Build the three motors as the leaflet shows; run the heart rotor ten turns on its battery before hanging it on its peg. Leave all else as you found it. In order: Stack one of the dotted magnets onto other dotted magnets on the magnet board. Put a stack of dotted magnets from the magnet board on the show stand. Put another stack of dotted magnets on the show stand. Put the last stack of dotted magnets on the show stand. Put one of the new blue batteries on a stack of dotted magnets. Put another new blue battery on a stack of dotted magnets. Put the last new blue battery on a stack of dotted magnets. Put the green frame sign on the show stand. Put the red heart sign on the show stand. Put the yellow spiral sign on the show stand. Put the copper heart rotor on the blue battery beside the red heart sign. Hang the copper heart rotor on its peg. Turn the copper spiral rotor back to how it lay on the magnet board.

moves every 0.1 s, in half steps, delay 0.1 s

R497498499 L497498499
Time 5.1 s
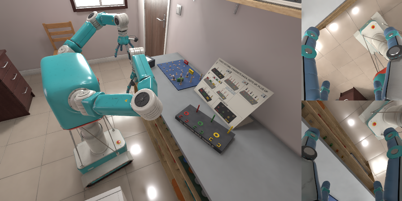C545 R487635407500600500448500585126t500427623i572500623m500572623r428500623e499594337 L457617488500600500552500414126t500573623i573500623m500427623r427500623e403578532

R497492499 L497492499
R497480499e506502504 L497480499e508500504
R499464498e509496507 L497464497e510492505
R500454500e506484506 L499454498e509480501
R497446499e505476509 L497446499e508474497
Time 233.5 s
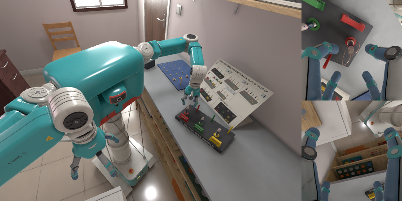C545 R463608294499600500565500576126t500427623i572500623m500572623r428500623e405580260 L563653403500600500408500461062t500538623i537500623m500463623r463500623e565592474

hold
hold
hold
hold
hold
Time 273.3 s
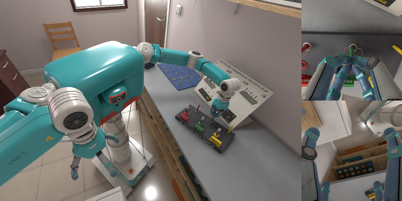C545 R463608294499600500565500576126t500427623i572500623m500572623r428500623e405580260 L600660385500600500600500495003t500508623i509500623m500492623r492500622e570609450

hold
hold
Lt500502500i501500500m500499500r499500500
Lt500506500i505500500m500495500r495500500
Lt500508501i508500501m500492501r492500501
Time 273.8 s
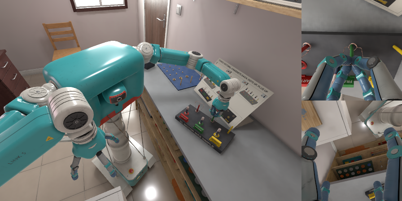C545 R463608294499600500565500576126t500427623i572500623m500572623r428500623e405580260 L600660385500600500600500495004t500509623i509500622m500491623r491500622e570609450

Lt500507501
Lr495500501
Lt500502500
Lm500499500
hold
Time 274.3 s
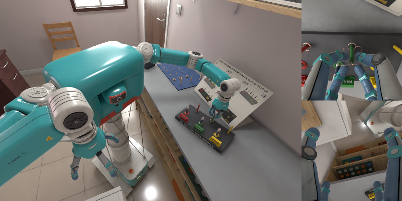C545 R463608294499600500565500576126t500427623i572500623m500572623r428500623e405580260 L600661385500600500600500495019t500517624i516500623m500484624r484500623e570609450

hold
hold
hold
hold
hold
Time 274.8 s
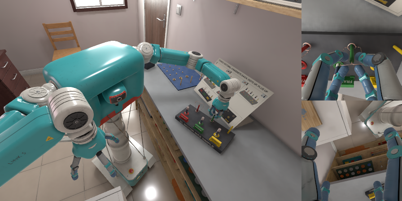C545 R463608294499600500565500576126t500427623i572500623m500572623r428500623e405580260 L600661385500600500600500495020t500517623i517500623m500484623r484500623e570609450

L498480501
L499462503
L499454504
L498454511500502500500t500495500i496500500m500504500r504500500
L492468537500506500500t500492496i488500494m500512494r512500494
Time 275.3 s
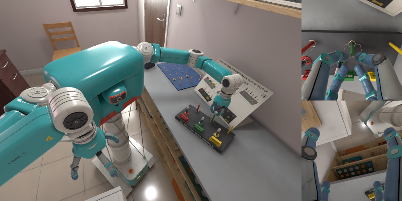C545 R463608294499600500565500576126t500427623i572500623m500572623r428500623e405580260 L600653385500600500600500495020t500517623i517500623m500484623r484500623e570606451

L485482567500508500500t500496500i496500500m500504500r504500500
L481490590500510500500t500492496i488500494m500512494r513500494
L478492601500512500500t500485491i480500486m500520486r520500486
L476494606501514502500t500502501i503500502m500497502r497500502
L477494608501514502500r494500503
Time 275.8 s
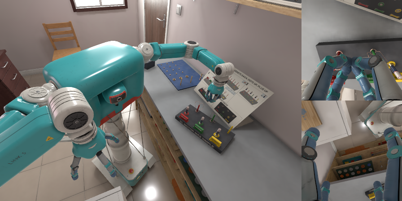C545 R463608294499600500565500576126t500427623i572500623m500572623r428500623e405580260 L596650407501600500599499486000t500507620i506500619m500493620r494500620e567601469

L478494607498514501500
L478492607498514501500
L478494607500514500500
L480494607500516500500
L481494609500518500500
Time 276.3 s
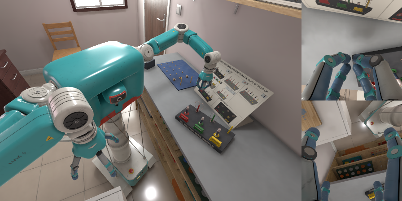C545 R463608294499600500565500576126t500427623i572500623m500572623r428500623e405580260 L589649436500600500596500472011t500512623i512500623m500488623r488500623e552583493

L481496609500518500500
L483498608500520500500e439416507
L487498608500522500500
L490498610500524500500
L494500610502524499500
